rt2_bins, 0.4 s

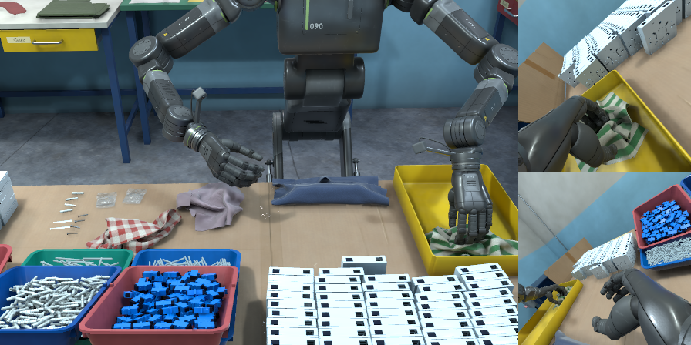R 482 -214 151, 0 94 -34, 100 0 0, 40, tips 15 19 124, 21 74 125, 4 74 125, -13 75 122, -28 77 110. L 601 230 36, 0 0 -100, -100 0 0, 42, tips 15 -19 124, 21 -75 126, 4 -75 125, -13 -76 122, -28 -77 110. Base. Camera 1562 -225 808, -85 1 -53, 2 100 -1

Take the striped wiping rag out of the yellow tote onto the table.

0 128 128 128 128 128 128 147 128 128 128 128 128 128 128 128 128 128 128 128 128 128 128 128 128 128 128 128 128 188 128 121 128 128 136 128 128 135 128 128 135 128 128 135 128 128 128 128
